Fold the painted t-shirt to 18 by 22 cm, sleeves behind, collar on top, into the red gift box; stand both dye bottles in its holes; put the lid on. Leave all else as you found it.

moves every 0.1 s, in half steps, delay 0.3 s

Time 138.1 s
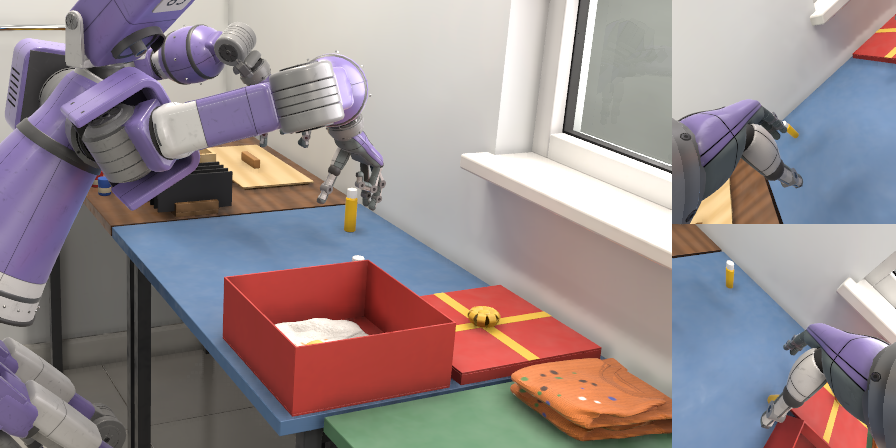C519 R513643712482598490575521563096t515488623i524606624m507606626r490541566e494580627 L480637789500600500403500475087t515504625i523401626m506403627r489460588e391611812

Lr500500496
hold
Rt500507502i500497501m500498500 L502500502t500492501i500503500m500503500
R502500492500498498500t500513501i500492501m500492499 L514500506t500487501i500508500m500509500
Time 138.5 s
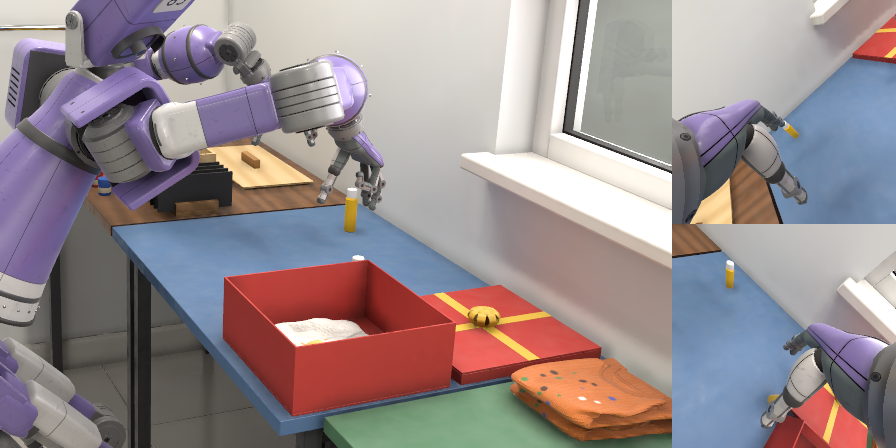C519 R513643712482598490575521563096t515488623i524606624m507606626r490541566e494580627 L480637789500600500403500475096t515512623i524396625m506393625r490460566e391611812

R506500486502498496500t500516501i500489501m500489500 L528502510t500484501i500510500m500512500
R508502480504498496500i500488500m500488500 L540502514t500487500i500508499m500512500
R510504478504498496500t500510500i500489500m500488500 L546504516t500487500i500509499m500512500
R510504476504496494500t500511500i500489500m500488500 L548506518t500493500i500512500m500512500
R510506474504496494500t500507500i500489500m500488500 L550510520t500493500i500512500m500512500
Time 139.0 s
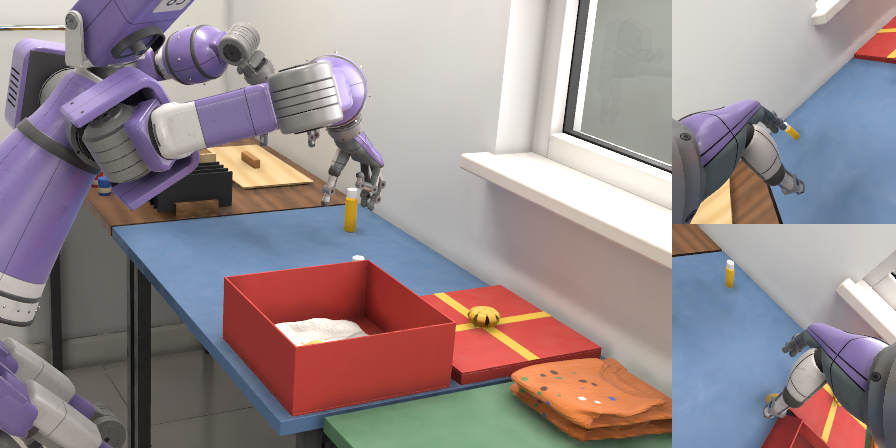C519 R513643710484598490575519564079t515502625i523596626m507597625r490541566e493581624 L484637790500600500403500475078t515498624i524406626m506404625r490460566e395612812

R508508474504496494500t500505500i500496500m500495500 L552512520t500493500i500502500m500501500
R508510476506496494500t500503500i500495500m500495500 L552514520t501478497i499506500m500506499r500499498
R510512478506494494500t500504500i500498500 L552518520t500499500i500502500m500503500r500499500
R508514480504494494500t501519497i500490499m500490498r500500498 L550520520t501489498i500510499m500510498r500500499
